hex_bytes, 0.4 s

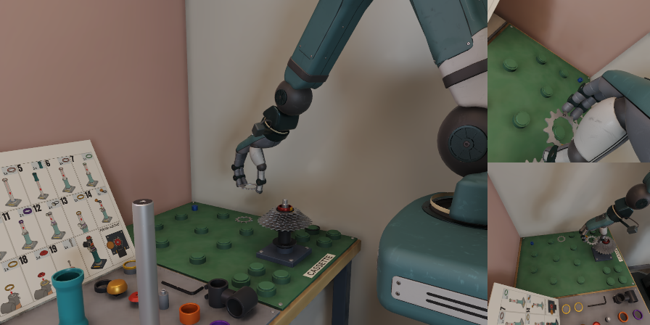R 12 240 900, -3 100 1, -62 -2 79, 51, tips 15 13 125, 21 79 126, 4 80 125. Base. Camera 405, 0 20 98, 100 1 0

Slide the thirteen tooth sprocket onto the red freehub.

6905B87EE7FD8108DD9E6800800800800800800800800800800800800
